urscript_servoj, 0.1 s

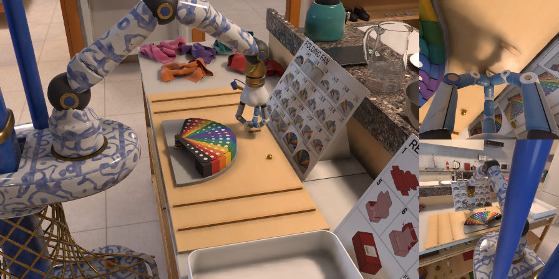R joints -3 45 5 83 -5 53 9, 599 64 834, 0 0 -100, 100 2 0, 1, tips 0 -7 131, 9 5 132, -7 4 132. Torso joints 482. Base. Camera 216 -1170 1573, 16 84 -52, 98 -20 -2
servoj([-0.0562, 0.7891, 0.0940, 1.4399, -0.0816, 0.9179, 0.1528])
rq_move(253)
set_thumb([0.000, -0.007, 0.131])
set_index([0.009, 0.005, 0.132])
set_middle([-0.007, 0.004, 0.132])
set_torso([0.482])
set_base([0.000, 0.000, 0.0000])

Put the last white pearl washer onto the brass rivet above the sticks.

servoj([-0.0256, 0.6422, 0.1214, 1.5780, -0.0887, 0.9290, 0.0697])
rq_move(255)
set_thumb([0.000, -0.005, 0.130])
set_index([0.006, 0.004, 0.129])
set_middle([-0.003, 0.002, 0.129])
set_base([0.000, 0.000, 0.0002])
